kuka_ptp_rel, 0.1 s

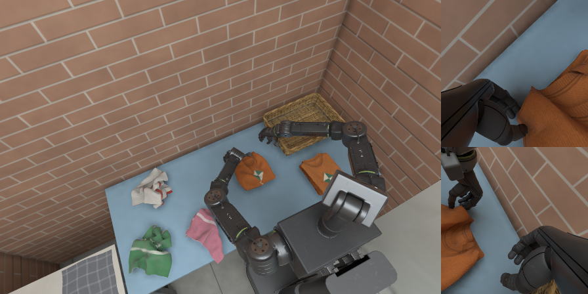R joints 82 38 -103 85 68 -37 28, 614 -133 132, 0 1 -100, 86 50 0, 22, tips 12 22 104, 18 57 105, 3 56 105, -10 57 102, -23 58 92. L joints 63 15 -85 61 47 -61 58, 615 63 32, -21 -1 -98, -98 -4 21, 17, tips 13 -25 104, 17 -54 105, 4 -54 105, -10 -54 102, -23 -56 92. Torso joints 778. Base. Camera -13 329 1328, 50 -16 -85, -41 -91 -7

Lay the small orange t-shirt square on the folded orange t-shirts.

R: PTP_REL {A1 -0.13, A2 -0.82, A3 -0.06, A4 -0.66, A5 0.17, A6 -0.41, A7 0.03}
R: GRIP(33.3)
R: SET_thumb({thumb_x 0.0, thumb_y -4.1, thumb_z 0.0})
R: SET_index({index_x 0.0, index_y 4.1, index_z 0.0})
R: SET_middle({middle_x 0.0, middle_y 4.0, middle_z 0.0})
R: SET_ring({ring_x 0.0, ring_y 4.0, ring_z 0.0})
R: SET_little({little_x 0.0, little_y 4.0, little_z 0.0})
L: PTP_REL {A1 0.26, A2 0.00, A3 -0.01, A4 -0.32, A5 0.08, A6 0.61, A7 -1.20}
L: GRIP(16.8)
